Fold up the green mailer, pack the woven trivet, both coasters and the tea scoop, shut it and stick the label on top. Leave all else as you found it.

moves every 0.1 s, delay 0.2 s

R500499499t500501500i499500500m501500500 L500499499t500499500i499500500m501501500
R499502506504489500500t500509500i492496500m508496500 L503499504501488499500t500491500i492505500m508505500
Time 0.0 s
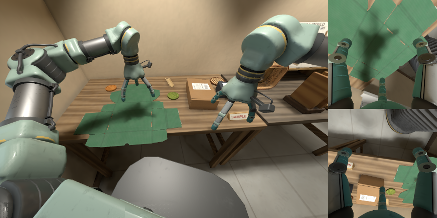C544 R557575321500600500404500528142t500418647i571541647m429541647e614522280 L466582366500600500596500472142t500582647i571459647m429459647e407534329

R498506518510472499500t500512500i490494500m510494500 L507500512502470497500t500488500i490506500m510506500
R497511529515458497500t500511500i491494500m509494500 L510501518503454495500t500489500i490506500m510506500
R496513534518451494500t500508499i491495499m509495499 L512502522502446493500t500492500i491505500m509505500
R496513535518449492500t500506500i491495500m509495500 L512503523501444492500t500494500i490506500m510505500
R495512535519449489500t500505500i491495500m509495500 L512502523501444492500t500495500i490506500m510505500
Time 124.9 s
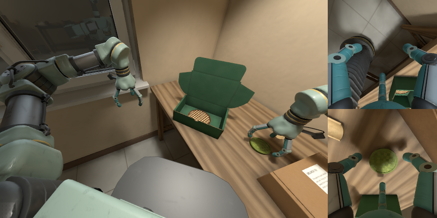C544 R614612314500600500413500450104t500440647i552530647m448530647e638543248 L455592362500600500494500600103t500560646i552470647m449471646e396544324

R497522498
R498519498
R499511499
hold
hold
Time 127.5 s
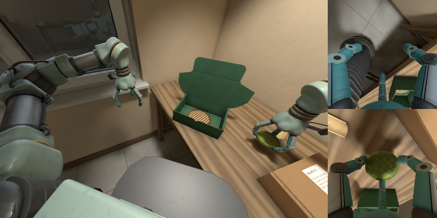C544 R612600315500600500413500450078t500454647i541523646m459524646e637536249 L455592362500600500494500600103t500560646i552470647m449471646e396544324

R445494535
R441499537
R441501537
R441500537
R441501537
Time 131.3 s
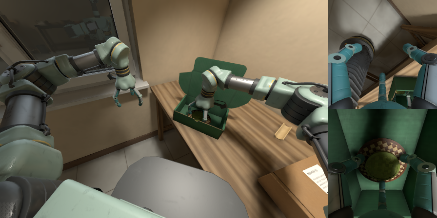C544 R550612355500600500414500450089t500448647i545526647m455526647e593542300 L454592365500600500485500599103t500560646i552470647m449471646e397544324

R501460477500475500500t500499500i501501500m498501500 L474498548500454501500
R502476470499467500500 L476498545500457501500
R503488466500461500500 L483499531500470501500
R503493464500459500500
R503494463500459500500
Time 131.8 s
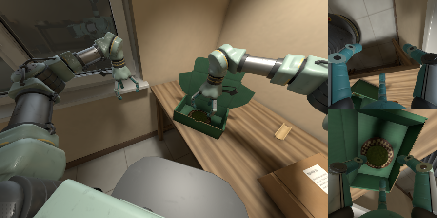C544 R550594348500600500434500425082t500450647i542524647m458524647e599530294 L443592385500600499428501569103t500560646i552470647m449471646e404544328

R503495465499461500500 L500498499501499500500
R502496475499473500500
R502498487499486500500
hold
hold
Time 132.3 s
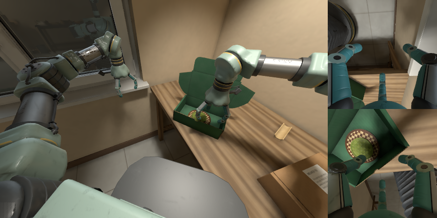C544 R551592335500600500482500402084t500450647i543525647m457525647e605526289 L441592388500600500422500563103t500560646i552470647m449471646e404544329

L501498498
hold
B501503496
B502507489
B503512480
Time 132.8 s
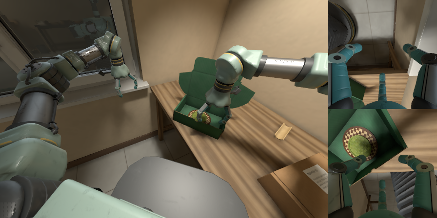C544 R551592334501600500484500401084t500450647i543525647m457525647e605526289 L441592388500600500422500563103t500560646i552470647m449471646e404544329

B504517472
B505522464
B507526457
B508530451
B509535444
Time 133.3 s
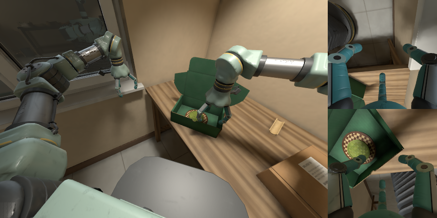C544 R551592334500600500484500401084t500450647i543525647m457525647e604527288 L441592388500600500422500563103t500560646i552470647m449471646e404544331

B510538438
B512541432
B513543428
B514546424
B514548421
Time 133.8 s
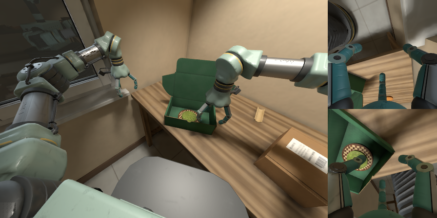C544 R551592334500600500484500401084t500450647i543525647m457525647e604527288 L441592388500600500422500563103t500560646i552470647m449471646e405544333

R500499499 B515549419
B515550417
B515551416
B515551416
B515550418
